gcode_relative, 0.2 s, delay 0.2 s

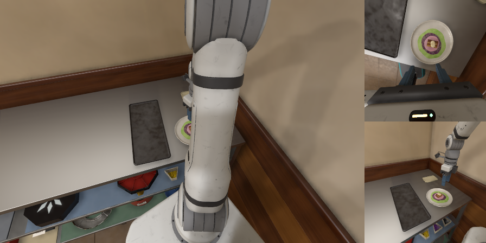R 384 -230 187, 0 0 -100, 8 -100 0, 55. Base. Camera -13 107 748, 54 -36 -76, -56 -83 0

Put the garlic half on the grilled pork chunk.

G91 G1 X-0.7 Y0.4 Z1.5
